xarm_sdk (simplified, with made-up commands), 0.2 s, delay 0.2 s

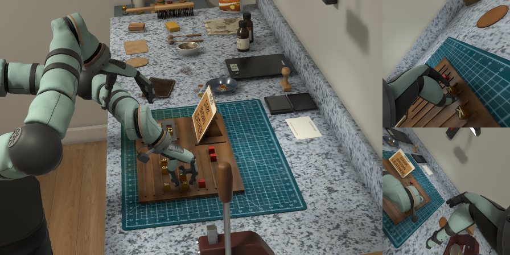R 419 -207 326, 0 0 -100, 100 0 0, 81, tips 13 -10 103, 18 89 104, 3 90 105. L 547 -136 37, 0 0 -100, -99 16 0, 13, tips 12 -21 105, 13 -57 105, 5 -36 62. Base. Camera 260 -1457 952, 20 85 -49, 96 -27 -6
right.set_servo_cartesian([419.3, -207.2, 326.2, 180.0, 0.0, 90.1])
right.set_gripper_position(850)
right.move_thumb(12.6, -10.3, 103.3)
right.move_index(17.8, 89.0, 104.3)
right.move_middle(3.4, 89.6, 105.3)
left.set_servo_cartesian([546.9, -136.1, 36.8, 179.7, 0.0, -99.0])
left.set_gripper_position(139)
left.move_thumb(12.2, -20.9, 104.7)
left.move_index(12.7, -57.3, 105.4)
left.move_middle(5.1, -36.2, 62.4)
base.move(0.0, 0.0, 0.0)

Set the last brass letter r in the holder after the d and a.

right.set_servo_cartesian([419.1, -207.0, 326.2, 180.0, 0.0, 90.1])
left.set_servo_cartesian([547.5, -134.8, 37.3, 179.7, 0.0, -99.0])
left.set_gripper_position(132)
left.move_thumb(12.3, -22.8, 104.7)
left.move_index(12.7, -55.9, 105.4)
left.move_middle(5.0, -36.2, 62.5)
